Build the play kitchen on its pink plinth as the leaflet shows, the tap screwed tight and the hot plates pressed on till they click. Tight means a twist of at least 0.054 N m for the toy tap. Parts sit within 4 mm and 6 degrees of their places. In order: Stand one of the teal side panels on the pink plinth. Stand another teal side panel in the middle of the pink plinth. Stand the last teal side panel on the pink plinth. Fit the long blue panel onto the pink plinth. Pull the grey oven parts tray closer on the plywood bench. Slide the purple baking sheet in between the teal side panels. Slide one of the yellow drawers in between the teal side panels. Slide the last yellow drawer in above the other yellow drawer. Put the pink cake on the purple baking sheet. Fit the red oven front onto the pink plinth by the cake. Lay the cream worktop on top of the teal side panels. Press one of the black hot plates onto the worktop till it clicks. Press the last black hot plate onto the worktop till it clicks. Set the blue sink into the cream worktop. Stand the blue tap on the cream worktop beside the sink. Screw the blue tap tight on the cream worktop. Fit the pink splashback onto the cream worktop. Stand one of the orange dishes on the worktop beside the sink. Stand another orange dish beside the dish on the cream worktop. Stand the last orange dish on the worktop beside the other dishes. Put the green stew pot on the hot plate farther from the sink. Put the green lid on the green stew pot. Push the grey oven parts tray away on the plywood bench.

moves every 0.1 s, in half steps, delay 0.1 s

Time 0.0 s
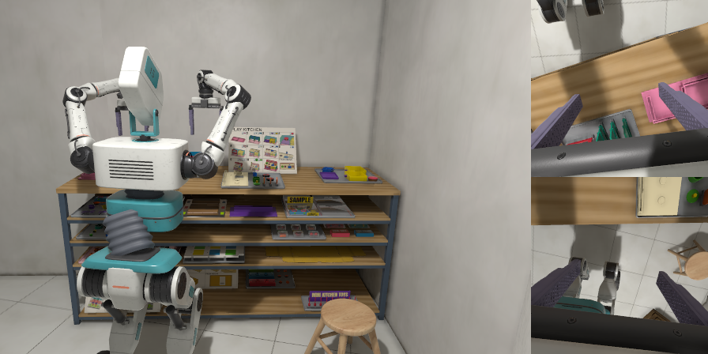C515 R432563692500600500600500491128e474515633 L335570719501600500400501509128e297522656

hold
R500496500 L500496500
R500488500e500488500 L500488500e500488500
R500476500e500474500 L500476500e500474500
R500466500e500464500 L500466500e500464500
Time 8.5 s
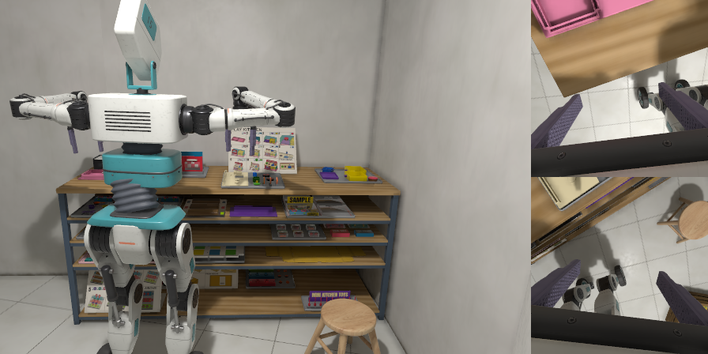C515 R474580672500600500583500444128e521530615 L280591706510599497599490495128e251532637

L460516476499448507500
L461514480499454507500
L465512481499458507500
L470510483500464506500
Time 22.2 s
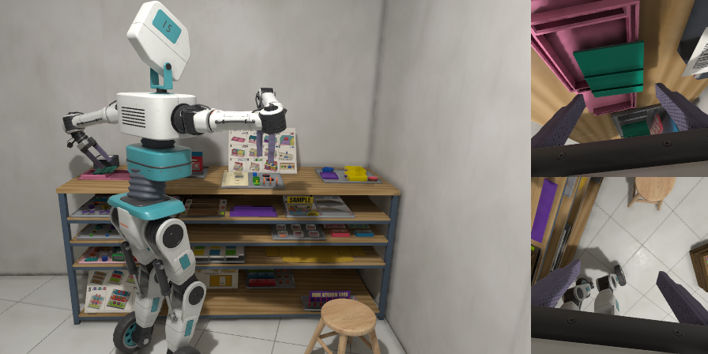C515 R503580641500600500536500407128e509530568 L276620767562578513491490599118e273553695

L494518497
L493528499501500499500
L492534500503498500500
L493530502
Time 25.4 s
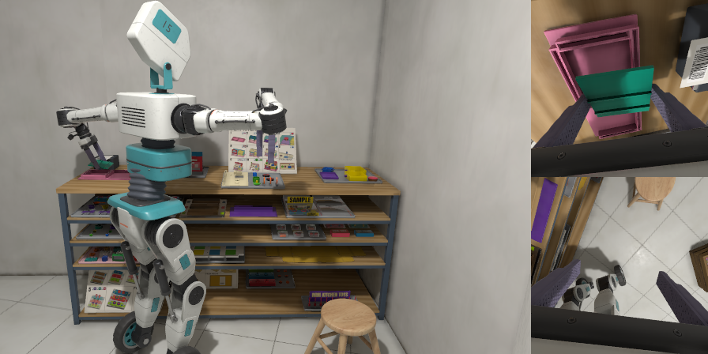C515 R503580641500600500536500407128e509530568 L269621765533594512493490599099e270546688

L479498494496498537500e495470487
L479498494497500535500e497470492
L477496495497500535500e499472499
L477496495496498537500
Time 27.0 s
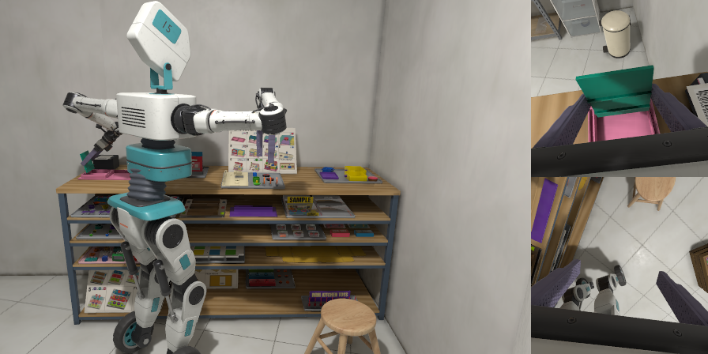C515 R503580641500600500536500407128e509530568 L250616760428570497494498600099e273529702

L487490496495498528500
L490494496498498520500
L494496497500500511500
hold
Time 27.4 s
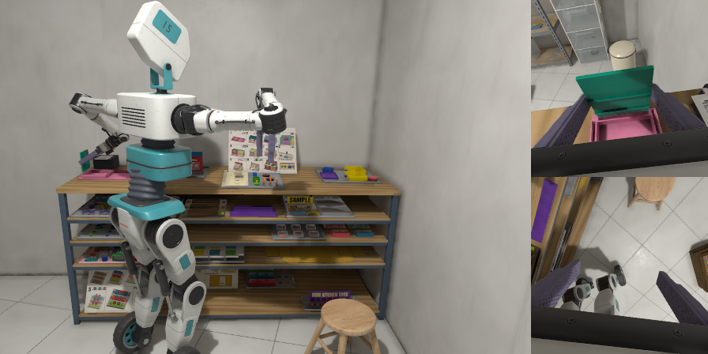C515 R503580641500600500536500407128e509530568 L247614759416555495493500600099e276531710

hold
hold
L501508499
L500514497
L501516499500500497500
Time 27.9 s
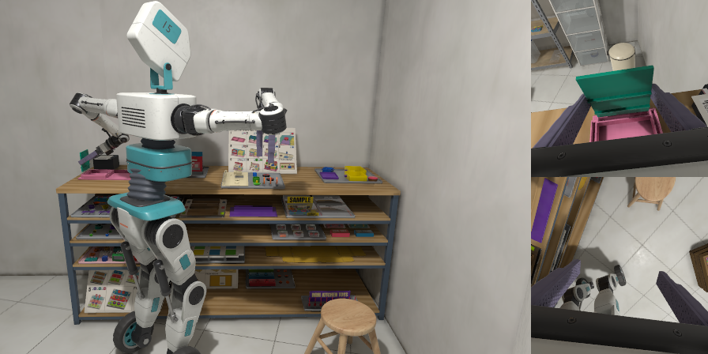C515 R503580641500600500536500407128e509530568 L247615759416554495494499600099e276531711

L501514501
L500512500500500500500
L500514500
L500516500
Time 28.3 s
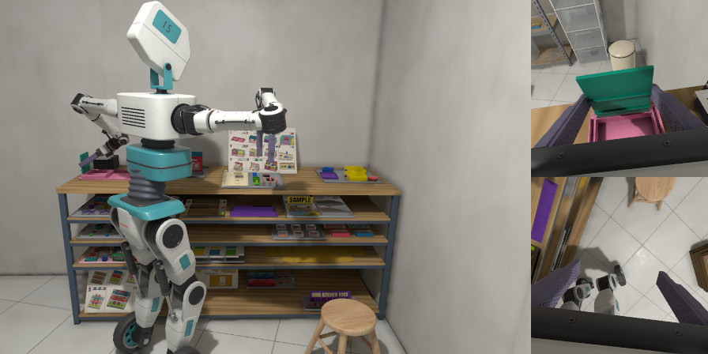C515 R503580641500600500536500407128e509530568 L247618758417555495494500600099e277531712

L501516499
L501512499
L501510499
hold
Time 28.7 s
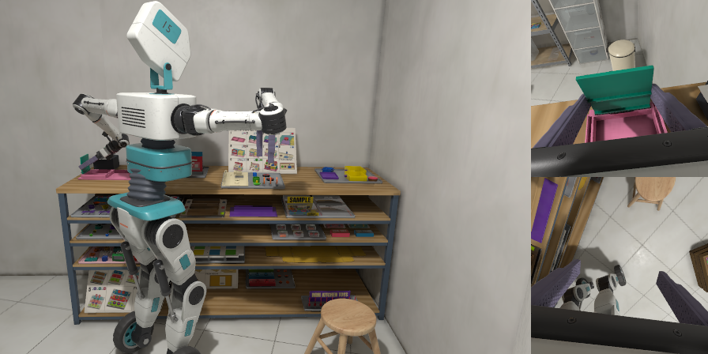C515 R503580641500600500536500407128e509530568 L247621759416554495494499600099e278532715

hold
hold
L500500500499500499519
hold
L501500499500500500500
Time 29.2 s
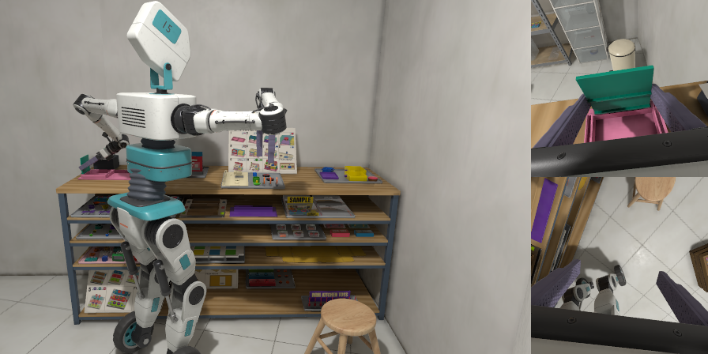C515 R503580641500600500536500407128e509530568 L247622759416555495494500600099e278532715

hold
hold
hold
L504496501500500500460
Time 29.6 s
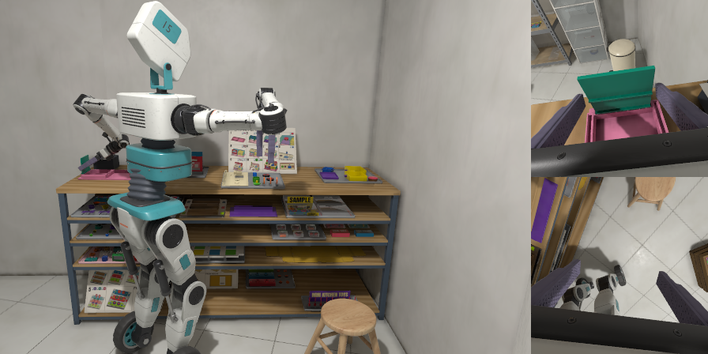C515 R503580641500600500536500407128e509530568 L248622758416555495494500600118e278532715

L516490501500500500460
L533478500500500500460
L550466502
L563464515500504497460
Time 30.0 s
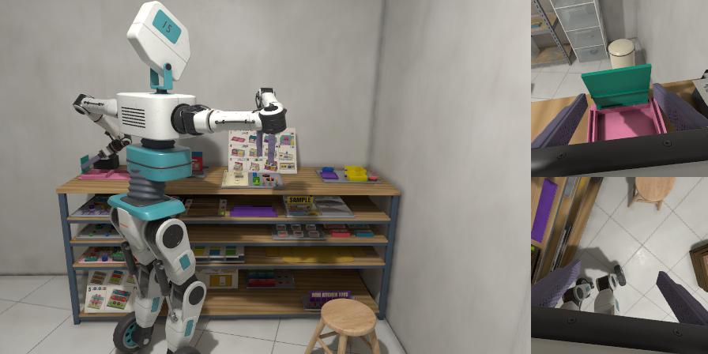C515 R503580641500600500536500407128e509530568 L253618759416555495494499600099e278532715

L571468533500514492460
L568476547498522487460
L561484557498526485460e497510500
L562490560498530482460e500506497
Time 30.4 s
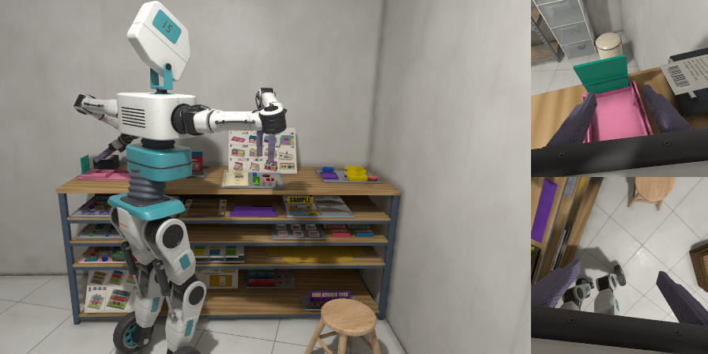C515 R503580641500600500536500407128e509530568 L268612767421561505506500600072e279532715

L564494557496530480473e500504503
L566494553494530480500
L570492551494532480500
L572492546495532482500
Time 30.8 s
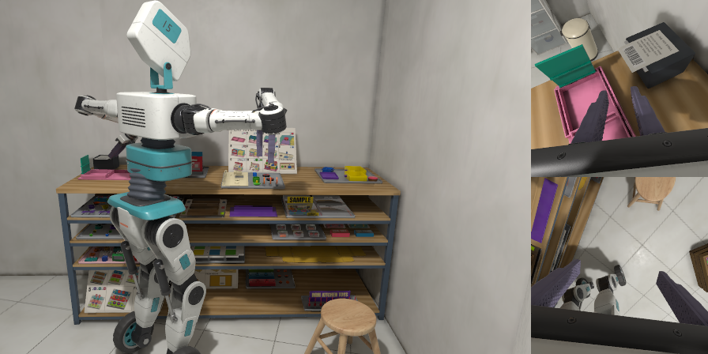C515 R503580641500600500536500407128e509529568 L282610780434573519529501596034e279533716

L576490541492530482500
L578490534491530483500
L577492528491530483500
L577492523489530482500
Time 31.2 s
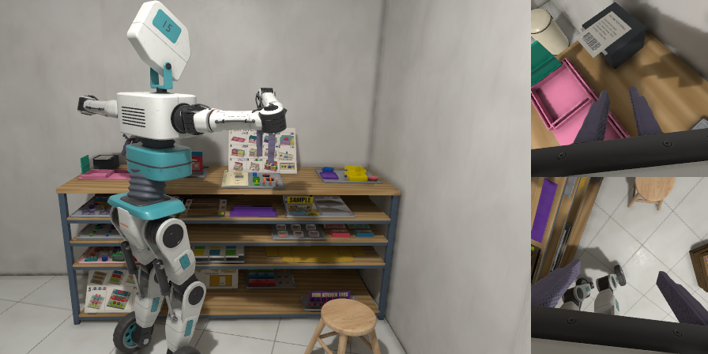C515 R503580641500600500536500407128e509529568 L298608789450582529551501586034e280534718

L577490517488530483500
L577490511487530485500
L575490507487532485500
L574490503485530486500
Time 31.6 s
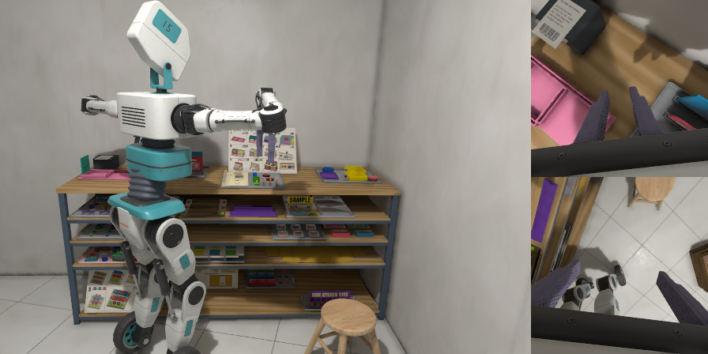C515 R503580641500600500536500407128e509529568 L316606793468590530570501572034e283534721

L573490497485530486500
L570490492485530489500
L568490489485530489500
L563492485483530489500
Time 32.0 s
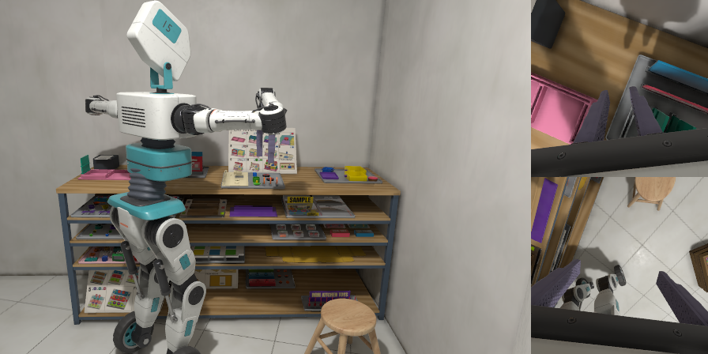C515 R503580641500600500536500407128e509529568 L332604792483595526584500554034e286535725

L557496480481530491500
L553500475481530494500
L550500473481532494500
L546500471480532495500
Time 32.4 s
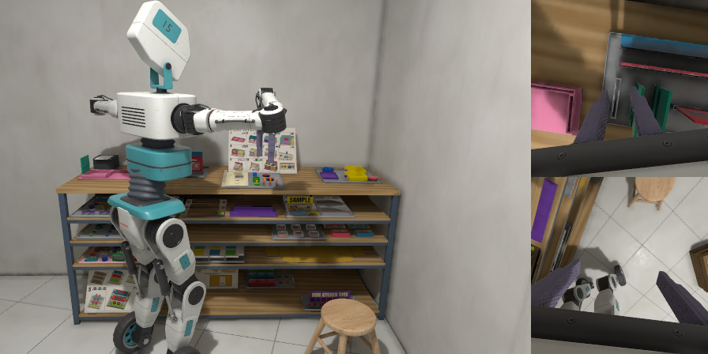C515 R503580641500600500536500407128e509529568 L345603788495599515595500532034e289535730

L540500469481530496500
L534500472484526496500
L525500479486520498500
L515500487491512497500
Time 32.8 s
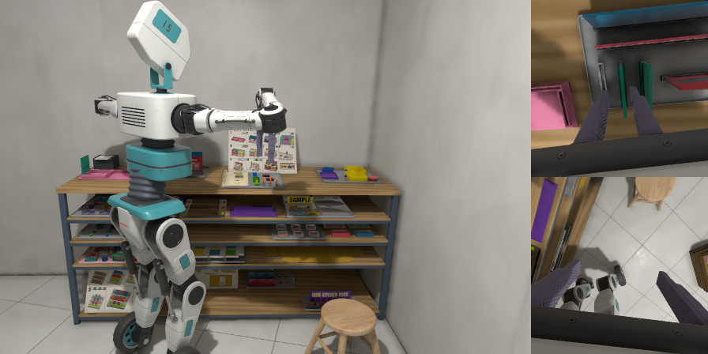C515 R503580641500600500536500407128e509529568 L353603782500600503599500511034e293535734

hold
L500498500500500500500
hold
L500500500
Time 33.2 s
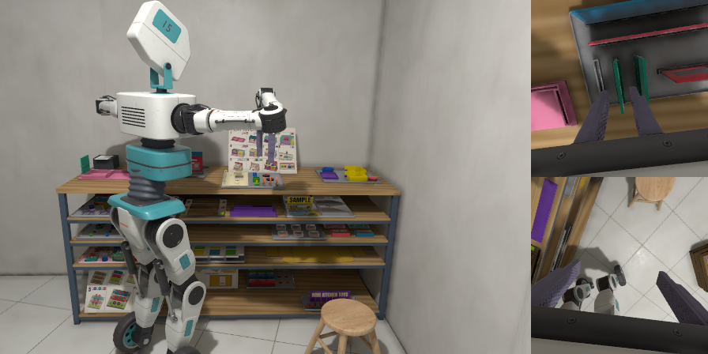C515 R503580641500600500536500407128e509529568 L354603781500600500600500507034e295535735

L500506500
L499518499
L499532499
L497548500499500501500
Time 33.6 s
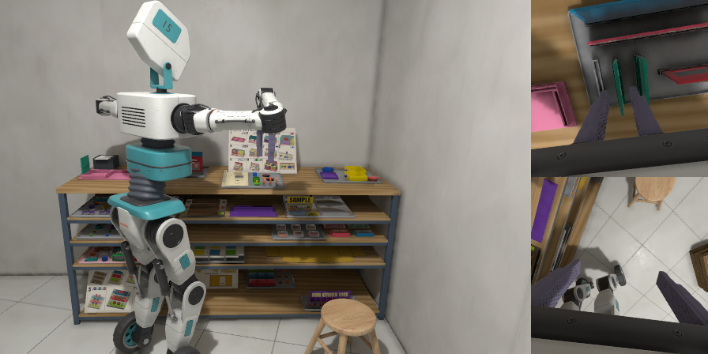C515 R503580641500600500536500407128e509529568 L354605781500600500600500508034e295536735

L497548500
L499536499
L499522499
hold
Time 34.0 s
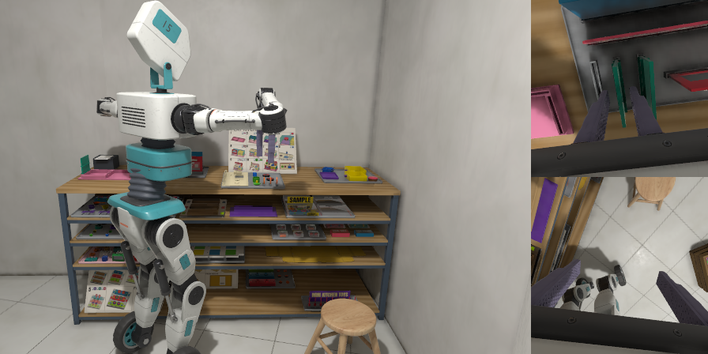C515 R503580641500600500536500407128e509529568 L354614780500600499600500508034e295537735

hold
L500500500500500500466
hold
hold
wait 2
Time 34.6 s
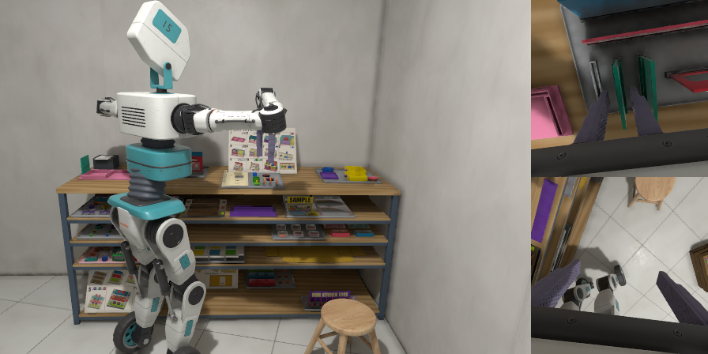C515 R503580641500600500536500407128e509529568 L354615780500600499600500508031e295537735

hold
hold
hold
L500486500
L497472500
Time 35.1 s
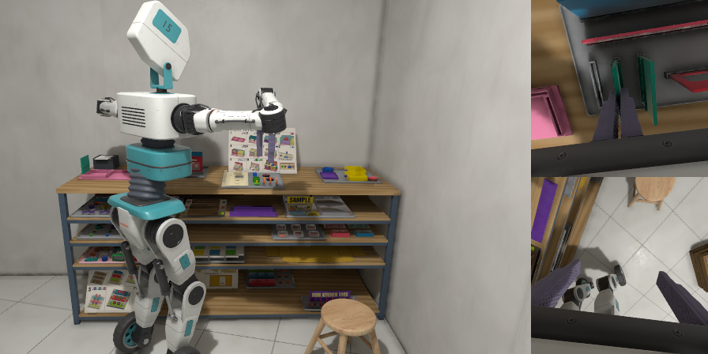C515 R503580641500600500536500407128e509529568 L354615780500600499600500508005e295537735

L480460495
L457456490
L431468483
L410488476e441492440
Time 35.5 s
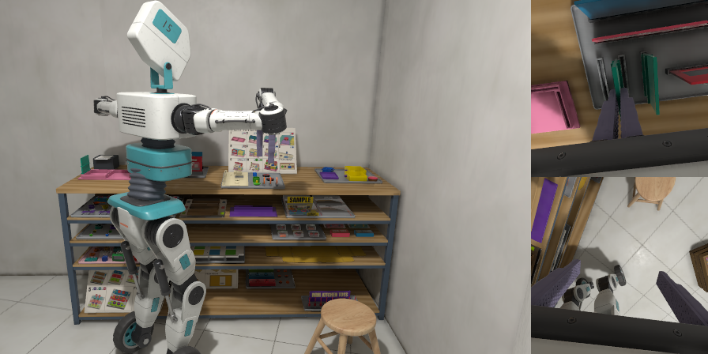C515 R503580641500600500536500407128e509529568 L349607779500600500600500508005e292535732

Re501504499 L400496475e441500431
L400496475
L400498475
L399500474
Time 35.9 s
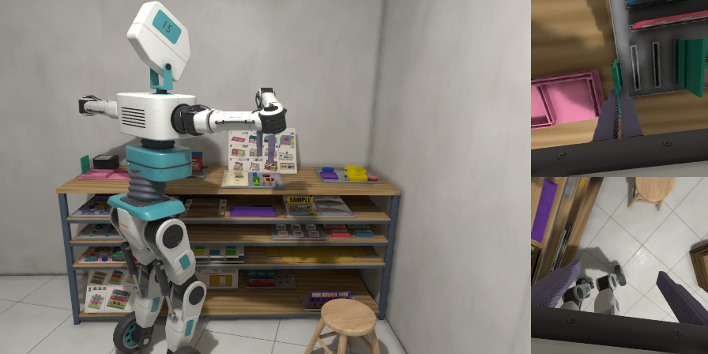C515 R503580641500600500536500407128e509530568 L328605774500600500600500508005e279535717

L400498475e465500432
L399498477e472500433
L399500477e477500437
L400500475e482500443
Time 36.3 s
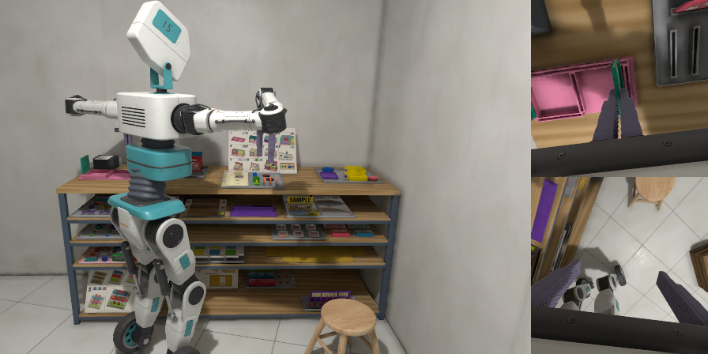C515 R503580641500600500536500407128e509530568 L306605767500600500600500507005e272534701

L409500478e487496450
L420500480e490500458
L443502485
L466506490
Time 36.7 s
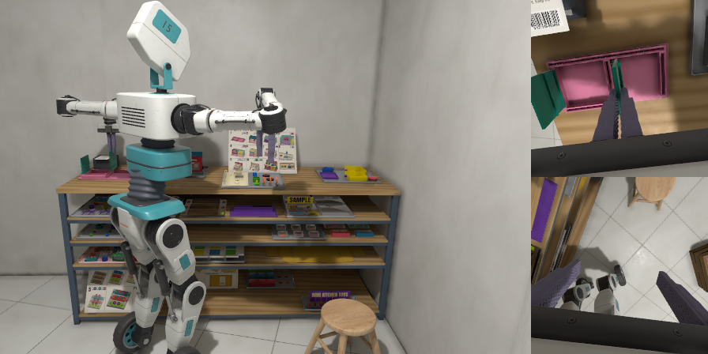C515 R503580641500600500536500407128e509530568 L286605762500600499600500507005e269534689

L484506496
hold
hold
hold
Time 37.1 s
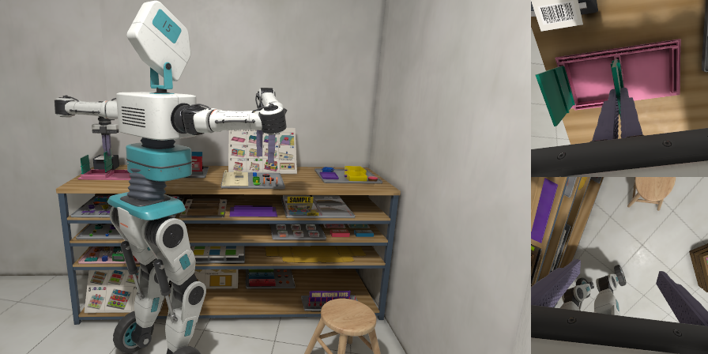C515 R503580641500600500536500407128e509530568 L281606761500600499600500508005e269534687

L503508500500502500500
L504518501
L503520503
L501520501
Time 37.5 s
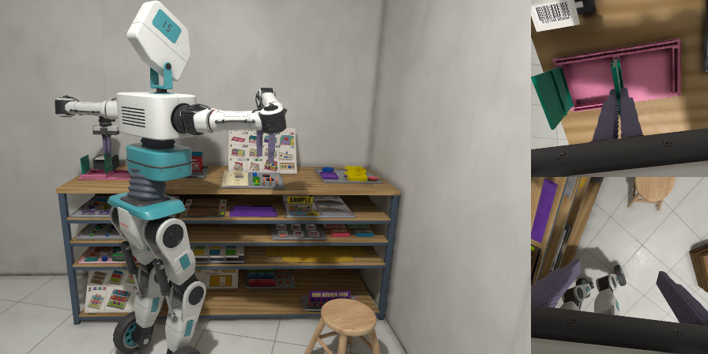C515 R503580641500600500536500407128e509530568 L282609761500600499600500507005e269534687

L500520500
L501518501
L500514500
L500512500
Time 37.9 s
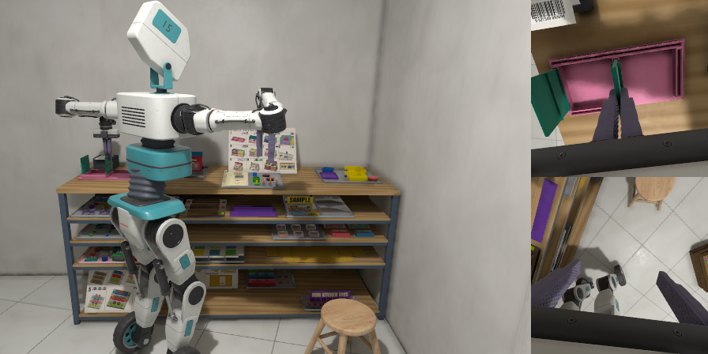C515 R503580641500600500536500407128e509530568 L282613761499600499600501507005e269534688

hold
hold
hold
L500502500500500500521
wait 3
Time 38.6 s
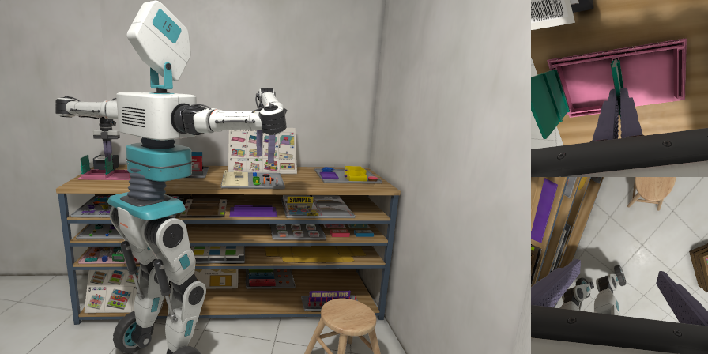C515 R503580641500600500536500407128e509530568 L282614761499600499600501507005e269534688

hold
hold
L500492500
L500480500
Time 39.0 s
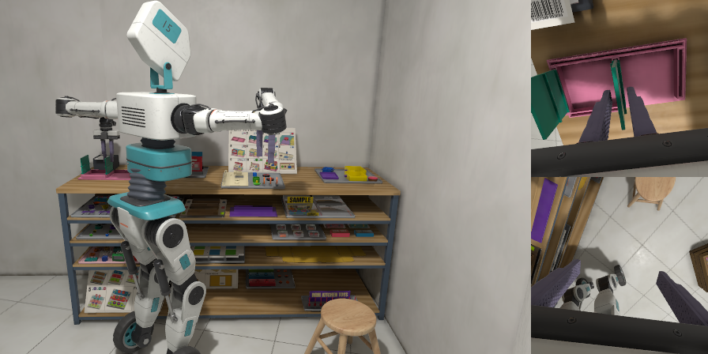C515 R503580641500600500536500407128e509530568 L282614761500600499600501507026e269534688

L507462501500500500508e500502500
L519444504
L543448510
L577474517
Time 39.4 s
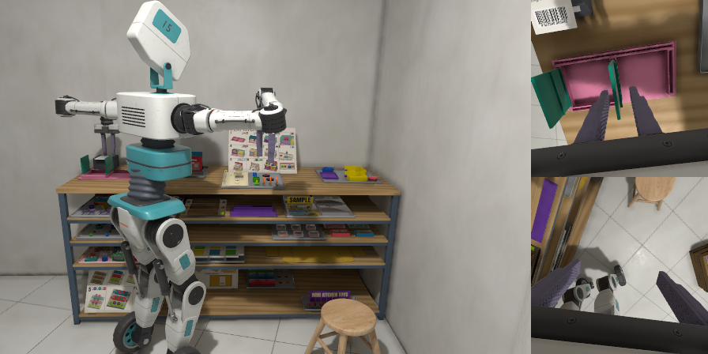C515 R503580641500600500536500407128e509529568 L285604762500600500600501507034e269534688

L600494522
L604502523e516506559
L603502522e522510564
L603500522
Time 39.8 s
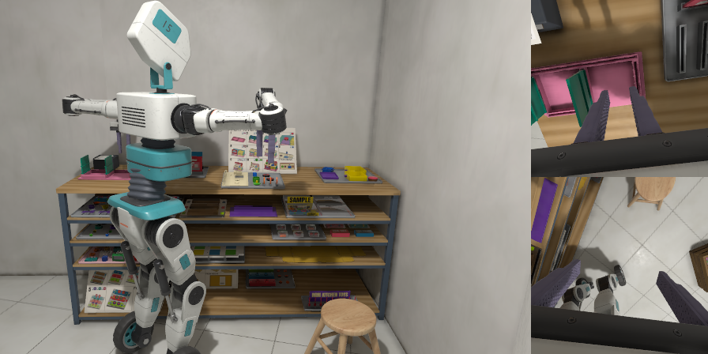C515 R503580641500600500536500407128e509530568 L306603767499600499600501507034e271533699

L606500522
L606500522
L604500523
L601500523
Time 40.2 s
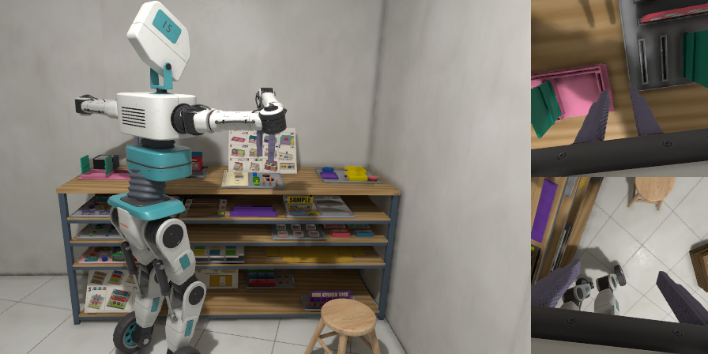C515 R503580641500600500536500407128e509530568 L329603772499600499600501507034e278534715

L603500522501500499500
L603500522
L598500521
L591500519
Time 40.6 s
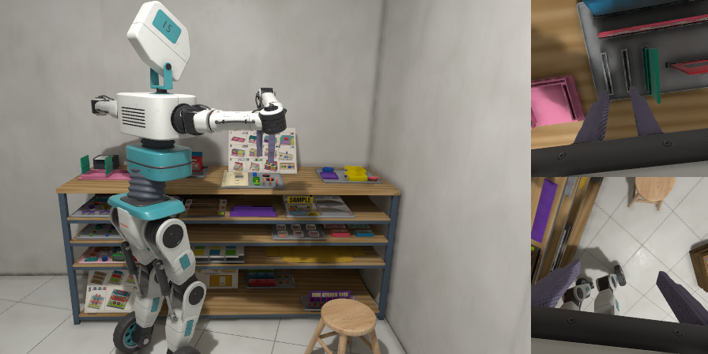C515 R503580641500600500536500407128e509530568 L352603778499600499600501507034e291535731

L573500516e551500539
L547500511e533496526
L526500508e516496512
hold
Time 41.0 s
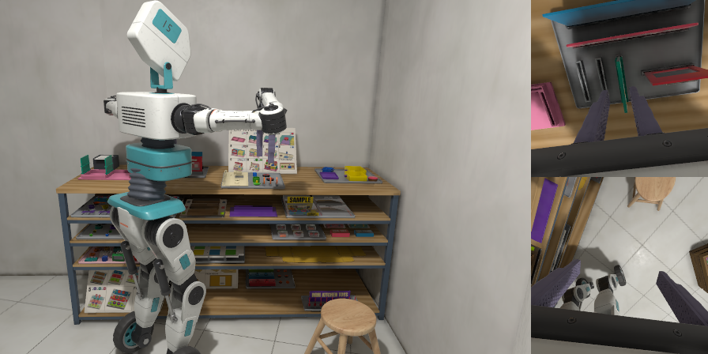C515 R503580641500600500536500407128e509529568 L366603781499600499600501507034e302536741

L503498500
hold
hold
L499512501
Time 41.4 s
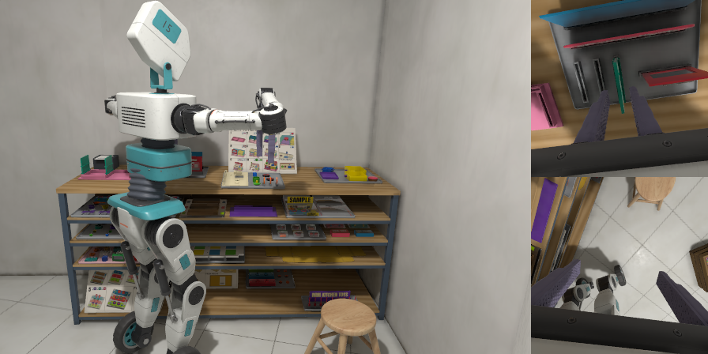C515 R503580641500600500536500407128e509530568 L366603781500600500600500507034e303535741

L499524501
L499540499
L499550499
L500542500
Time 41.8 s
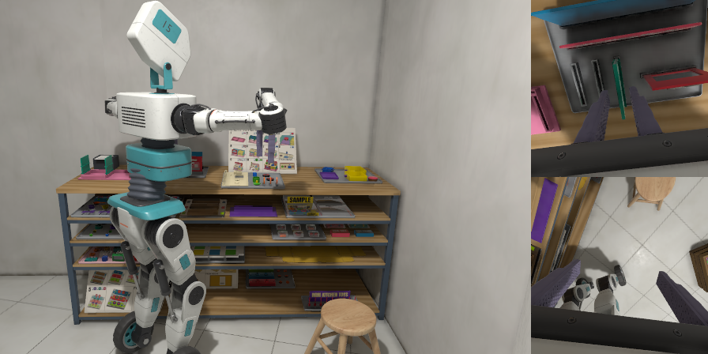C515 R503580641500600500536500407128e509530568 L366609781499600499600501507034e303536741

L500528500
L500514500
hold
L500500500
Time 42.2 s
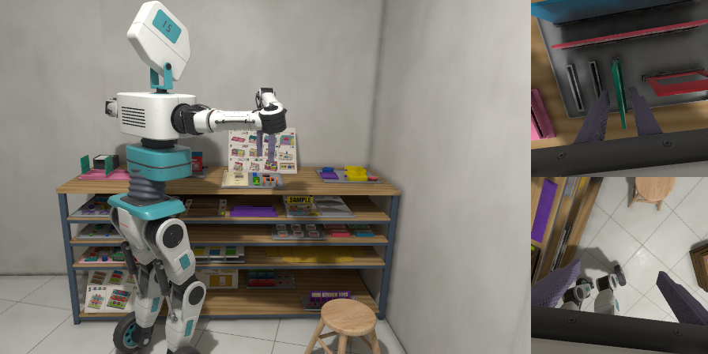C515 R503580641500600500536500407128e509530568 L366615781500600500600500507034e304538741

L500500500500500500466
hold
hold
hold
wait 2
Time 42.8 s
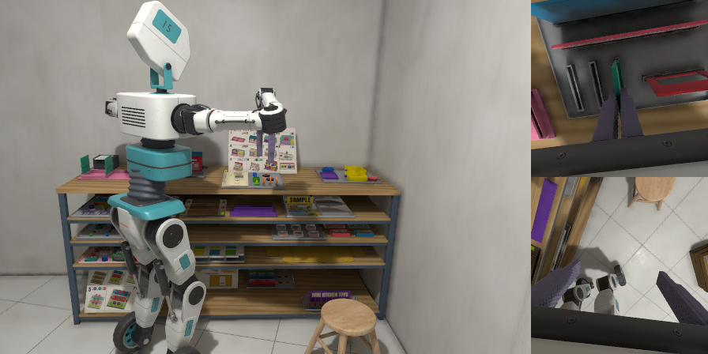C515 R503580641500600500536500407128e509530568 L366615781500600500600500507005e304538741

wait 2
L500486500
L496472499
L477460492
L451456485
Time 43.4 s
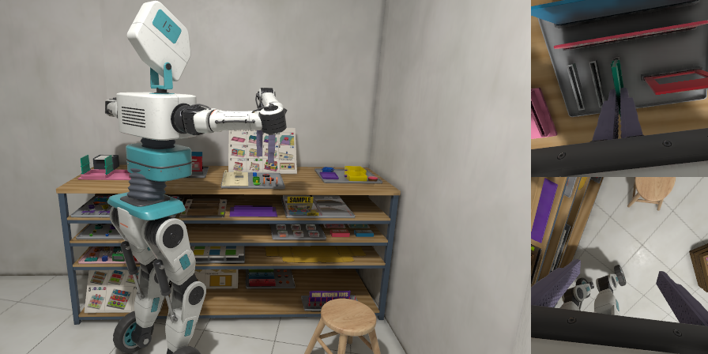C515 R503580641500600500536500407128e509530568 L366612781500600500600500507005e303537741

L427468476
L408488469
L397496467
L395498466
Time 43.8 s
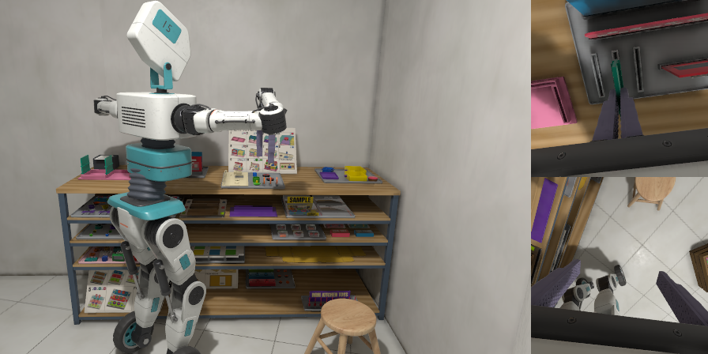C515 R503580641500600500536500407128e509530568 L351605776500600500600500507005e291535731

L397498467
L401498468e446496420
L406498469e455504425
L417498472e468502435
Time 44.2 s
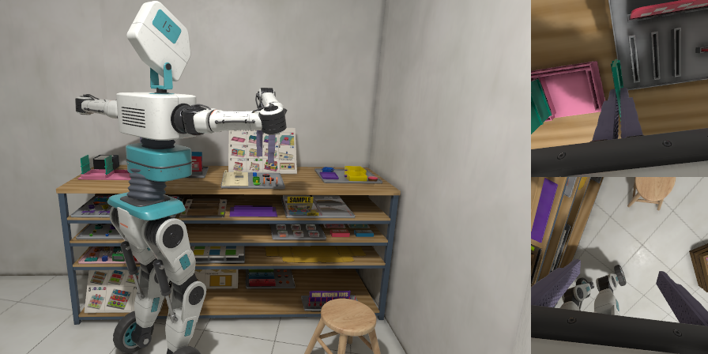C515 R503580641500600500536500407128e509530568 L328605768500600500600500507005e277533713

L441504481e480494454
L464508489
L483504495
hold
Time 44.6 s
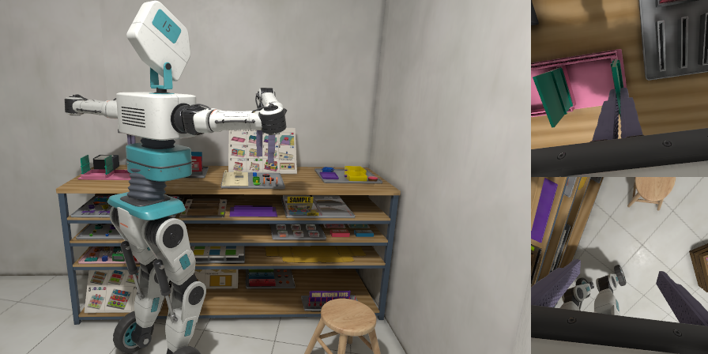C515 R503580641500600500536500407128e509530568 L315606763500600500600500507005e272533702

hold
hold
L501508501
L501518499
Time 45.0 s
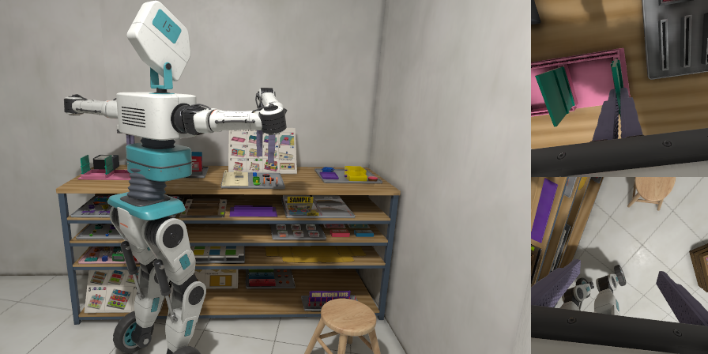C515 R503580641500600500536500407128e509530568 L314606763500600500600500507005e272533701

L501522499
L500520500
L500520500
L500518500
